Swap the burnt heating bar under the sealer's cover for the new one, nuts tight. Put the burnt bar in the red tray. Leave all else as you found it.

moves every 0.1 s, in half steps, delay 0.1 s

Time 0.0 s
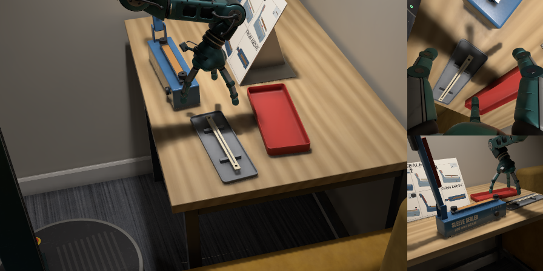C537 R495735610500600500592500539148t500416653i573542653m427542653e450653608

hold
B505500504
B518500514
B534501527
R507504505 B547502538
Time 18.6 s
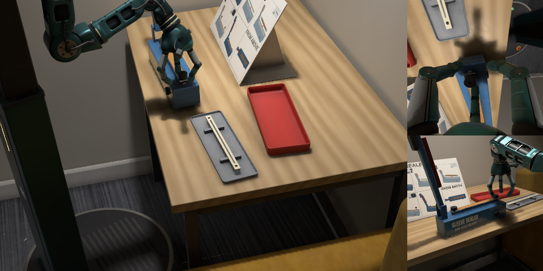C537 R472731627501600495408502538059t500465653i531518653m463521654e397689609

R482498500m512493497
R492496524m508495498
R509498540m499501501
R534500537m495503502
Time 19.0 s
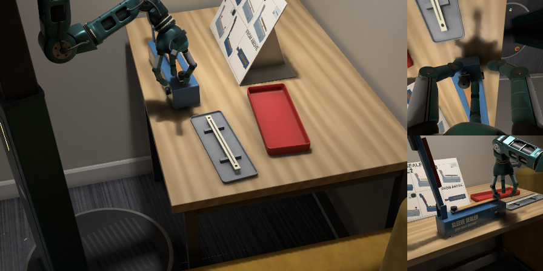C537 R469731627501600495408503538050t500465653i531518653m474515651e394689608

R547502519
R538502495
R514502478
R491502478
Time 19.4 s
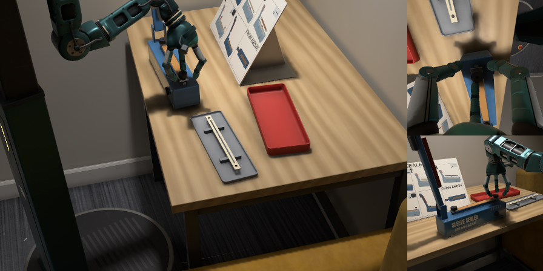C537 R476731631500600495408502538053t500465653i531518653m470517653e402689611

R480500486
R473502486m505497499
R474502484m507496499
R482502478m509495498
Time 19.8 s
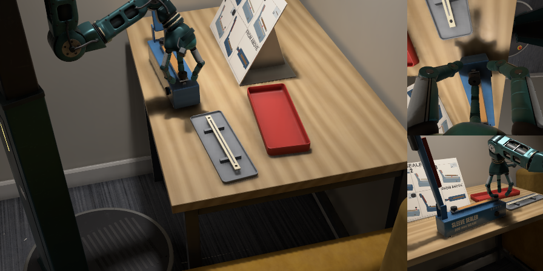C537 R474731629501600496408503538058t500465653i531518653m463521654e399689610

R487500478m510494498
R484498486m511494498
R482498500m512493497
R492496524m508495498
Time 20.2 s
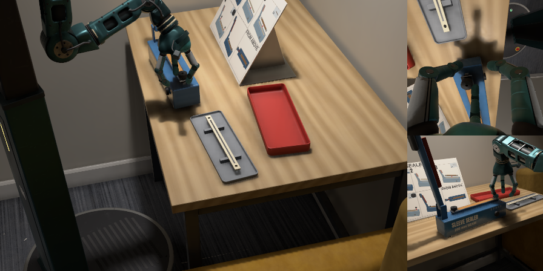C537 R470731625501600495408502538055t500465653i531518653m468518653e395689608

R509496540m499501500
R534498537m495503501
R548502521
R538502508
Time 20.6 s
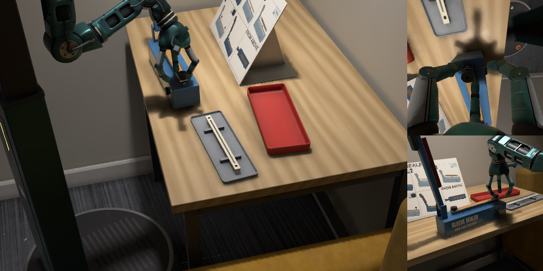C537 R471731631501600495408503538051t500465653i531518653m473516651e399689609

hold
hold
hold
hold
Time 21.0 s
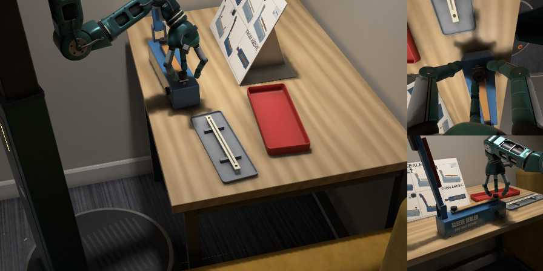C537 R476731632500600495408502538054t500465653i531518653m470517652e403690612

hold
R501502488
R499504476
R491502478
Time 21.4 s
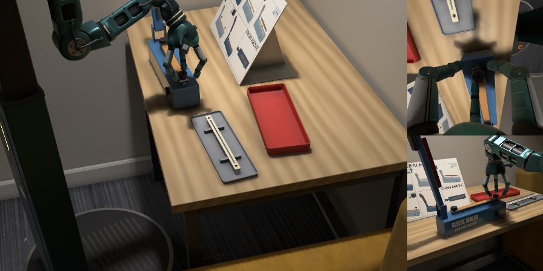C537 R476731632501600495408503538054t500465653i531518653m470517652e402689612

R480500486
R475502486m505497500
R476502483
R482502478m508495499
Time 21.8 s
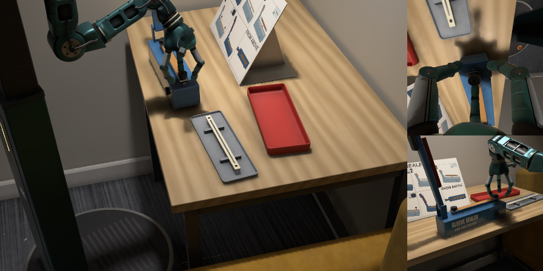C537 R474731629501600496408503538058t500465653i531518653m464521653e399689610

R487500478m510494499
R485500487498500501500m511494498
R483498502m511493498
R494496523m508495498
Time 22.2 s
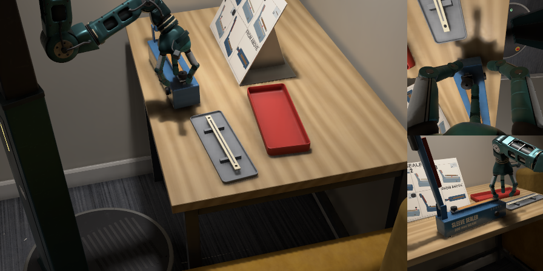C537 R470731626501600495407502538055t500465653i531518653m468519653e395689608

R508496539m499500500
R533500535m496502501
R547502519m495503501
R538504495
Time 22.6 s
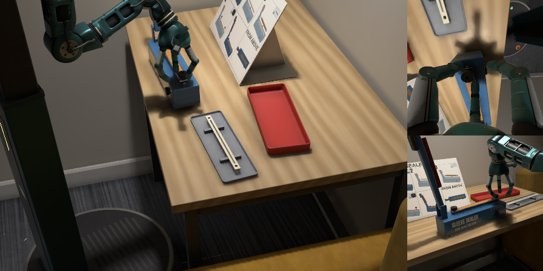C537 R471731631501600495408503538051t500465653i531518653m473516652e399689609

R514504478
R492502479
R480498486
R473500486m505497499
